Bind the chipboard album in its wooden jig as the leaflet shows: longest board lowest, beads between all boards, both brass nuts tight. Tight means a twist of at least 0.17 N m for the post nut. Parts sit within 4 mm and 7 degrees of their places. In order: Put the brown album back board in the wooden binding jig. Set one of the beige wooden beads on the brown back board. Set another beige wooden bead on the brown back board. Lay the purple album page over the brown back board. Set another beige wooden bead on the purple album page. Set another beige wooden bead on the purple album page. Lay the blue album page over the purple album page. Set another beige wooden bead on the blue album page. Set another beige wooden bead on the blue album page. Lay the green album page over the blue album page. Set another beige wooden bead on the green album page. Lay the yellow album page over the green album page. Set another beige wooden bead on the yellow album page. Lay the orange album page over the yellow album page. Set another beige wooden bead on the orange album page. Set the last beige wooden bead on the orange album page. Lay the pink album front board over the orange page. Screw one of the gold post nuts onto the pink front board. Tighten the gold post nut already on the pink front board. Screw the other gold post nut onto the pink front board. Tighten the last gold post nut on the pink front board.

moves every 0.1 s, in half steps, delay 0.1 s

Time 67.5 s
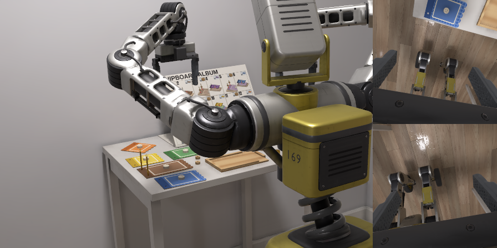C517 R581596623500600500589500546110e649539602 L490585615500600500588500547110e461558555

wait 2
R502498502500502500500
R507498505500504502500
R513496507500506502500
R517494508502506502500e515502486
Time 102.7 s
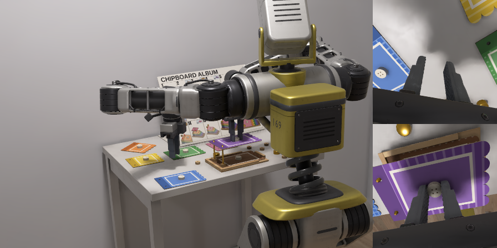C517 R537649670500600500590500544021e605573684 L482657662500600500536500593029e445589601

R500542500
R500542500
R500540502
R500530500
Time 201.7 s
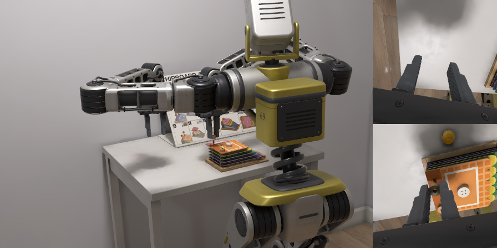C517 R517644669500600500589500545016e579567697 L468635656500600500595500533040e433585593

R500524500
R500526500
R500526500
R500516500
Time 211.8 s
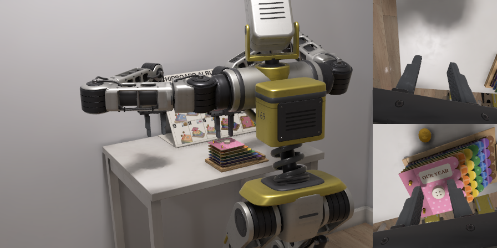C517 R526643672500600500595500532037e588564700 L468635656500600500595500533040e433584593

R463532568500546500512
R478568539500526500500
R492580515502512500500
R498566504
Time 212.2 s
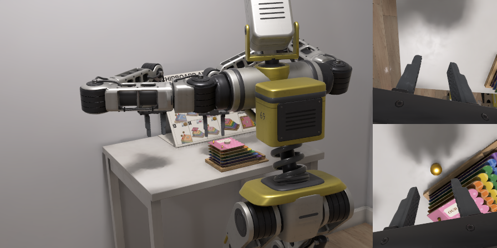C517 R518650686501600499600499499049e584570700 L468635656500600500595500533040e433585593

R500540500500500502500
R500516500
hold
R500500500
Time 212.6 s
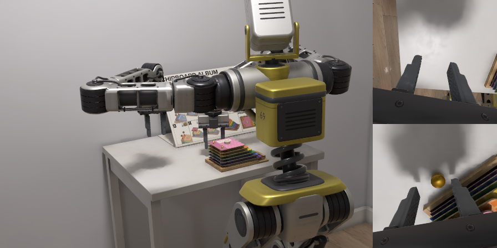C517 R518660687500600500600500497049e582576701 L468635656500600500595500533040e433585593

hold
R500510500
R498524498
R498534498e485514496
R500532500
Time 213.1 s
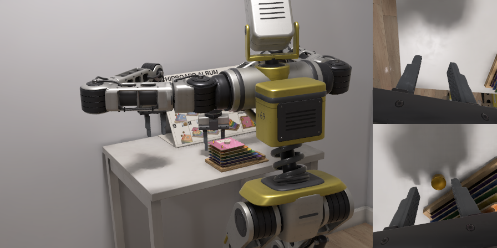C517 R518662686500600500600500498049e582577701 L468635656500600500595500533040e433585593

R500522500
hold
R500502500
R500500500500500500460
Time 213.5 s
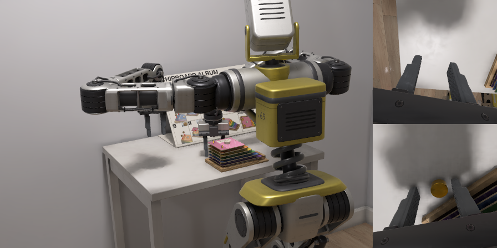C517 R518667686500600500600500498049e580579700 L468635656500600500595500533040e433585593

R500500500500500500460
R500500500500500500460
hold
hold
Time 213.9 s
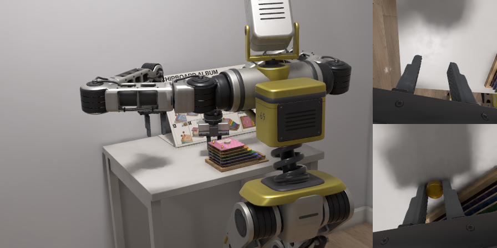C517 R518667686500600500600500498024e580579700 L468635656500600500595500533040e433585593

hold
R500482500500498500500
R500460498500492500500
R499432490500472500500
R500410482500448500500
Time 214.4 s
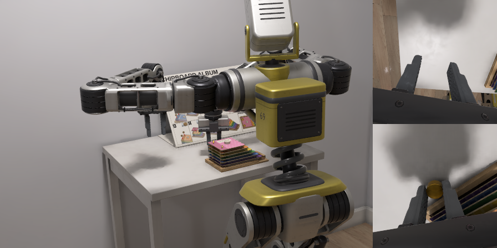C517 R518661686500600500600500503024e581577700 L468635656500600500595500533040e433585593

R499400476500428500500
R499406470500416498500
R499428468500412498500
R497454470500410500500e497484494
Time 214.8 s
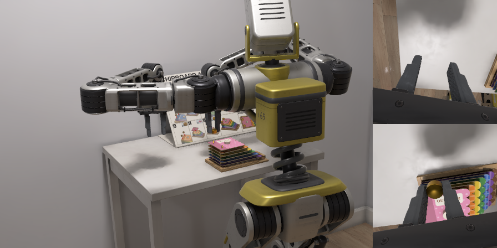C517 R517640680500600500582500557024e584568700 L468635656500600500595500533040e433585593

R497478470500408500500
R497494468500408500500
R497500468500410500500
R499500472500414500500
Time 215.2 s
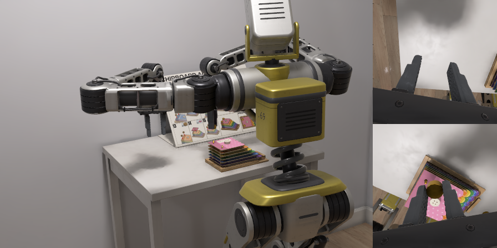C517 R517636673500600500526500596024e583567699 L468635656500600500595500533040e433585593

R500500478500434500500
R499502486500458500500
R499502492500478500500
hold
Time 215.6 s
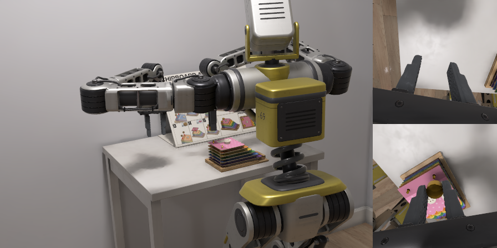C517 R517636669500600500483500599024e581569699 L468635656500600500595500533040e433585593

hold
hold
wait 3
R500520498
R502538498e494514501
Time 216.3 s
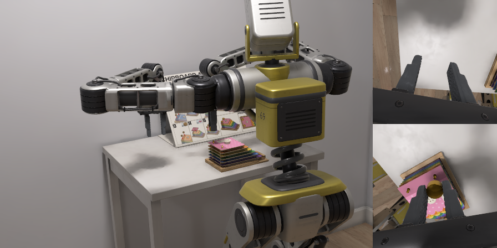C517 R517637669500600500482500598024e581569699 L468635656500600500595500533040e433585593

R502540498e496510500
R500534500e496510500
R500526500e494516501
R500518500e496512500
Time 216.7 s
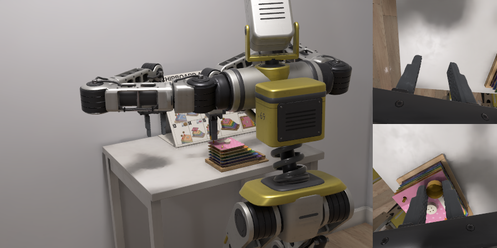C517 R517645669500600500482500598024e580572699 L468635656500600500595500533040e433585593

R500512500
R500510500500508500500
R500506500500544500500
R500502498500582500500
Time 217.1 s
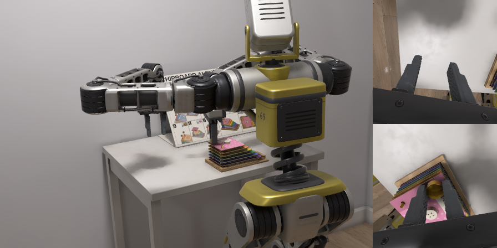C517 R517648669500600500489500599024e580574699 L468635656500600500595500533040e433585593

R500502498500600500500
R500502498500604500500
R500502498500604500500e495484494
R500502498500604500500
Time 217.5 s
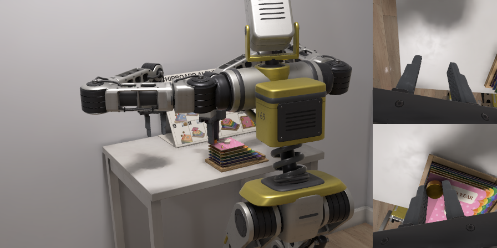C517 R517648669500600500560500580024e579573699 L468635656500600500595500533040e433585593

R500502498500604500500
R500502498500604500500
R500502498500604500500e493482491
R500502498500604500500
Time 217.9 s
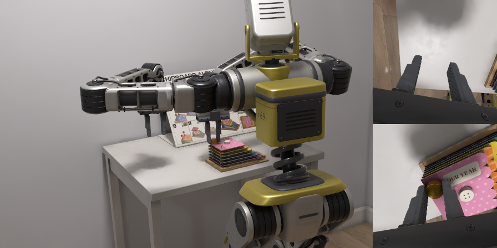C517 R517648669500600500599500513024e579569697 L468635656500600500595500533040e433584593

R498502498500604500500
R498502498498604500500
R500502500498604500500e495478488
R500502500500604500500
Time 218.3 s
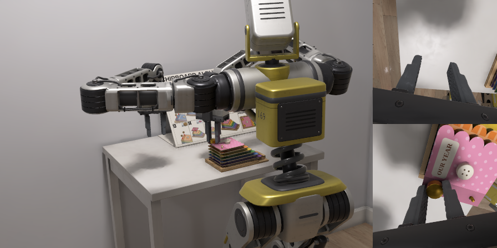C517 R517648669500600500579500438024e578565696 L468635656500600500595500533040e433585593

R500502500500602500500
R500502500500602500500
R500502500500604500500
R500502500500604500500
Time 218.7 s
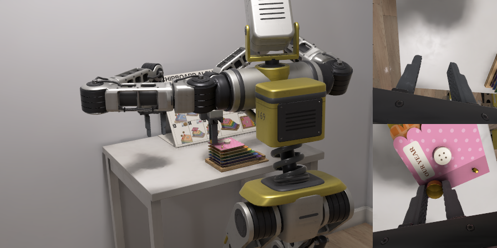C517 R517648669500600500512500401024e576560693 L468635656500600500595500533040e433585593

R500502500500604500500e488474479
R500502500500604500500
R500502500500604500500
R500502500500604500500
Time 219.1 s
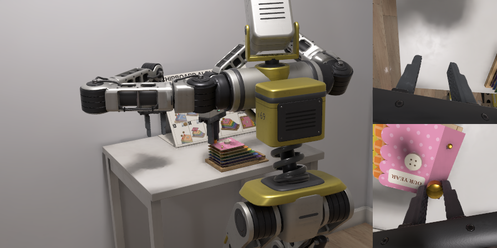C517 R517648669500600500437500422024e575555689 L468635656500600500595500533040e433585593

R500502500500604500500e493488487
R500502500500604500500e495494492
R500502500500604500500e498498496
R500502500500596500500e498500498
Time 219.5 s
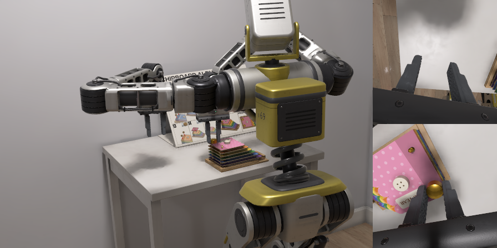C517 R517648669500600500400500490024e573551685 L468635656500600500595500533040e433585593

R500502500500560500500
hold
hold
hold
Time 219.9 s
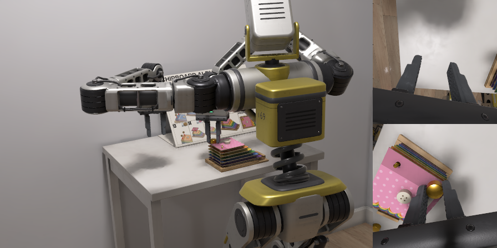C517 R517648669500600500404500527024e573551685 L468635656500600500595500533040e433585593

R500502498498456500515
R500502498498412500507
R500502500500396500500
R500500502500394500500
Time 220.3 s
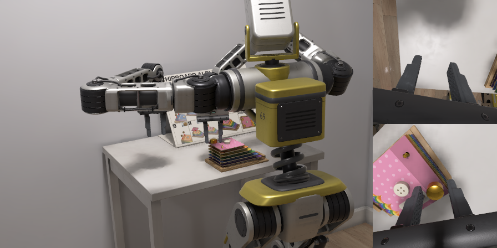C517 R517648669500600500401500485031e574554688 L468635656500600500595500533040e433585593

R500500500500396500500
R498500500500396502500
R500500500500396502500
R500500500500396500500
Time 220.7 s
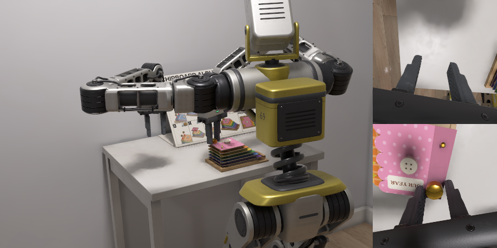C517 R517648669500600500442500418031e576560692 L468635656500600500595500533040e433585593

R500500500500396500500
R500500500500398500500
R500500500500398500500
R500500500500396500500e503512506
